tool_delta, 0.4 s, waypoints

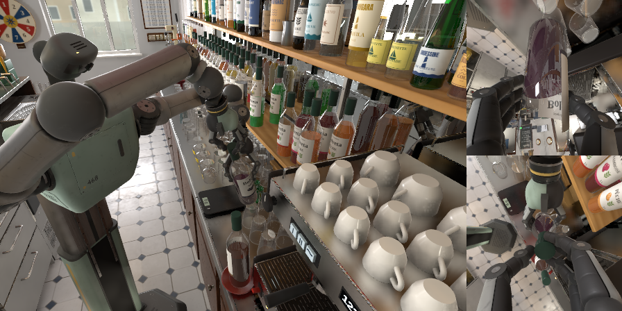R -5 399 724, 24 93 29, 97 -23 -8, 33, tips 0 -24 145, 23 9 147, 0 27 147, -23 7 148. L 35 559 775, 4 79 -61, 96 -19 -19, 62, tips 0 41 144, 23 -38 147, 0 -38 146, -23 -38 146. Camera 850, 0 52 86, 100 0 0

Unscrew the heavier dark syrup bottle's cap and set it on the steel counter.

R500500500500500500479t500534484i500482490m500481494r500482490 L499500497500500500485t500466490i500521496m500521496r500521496
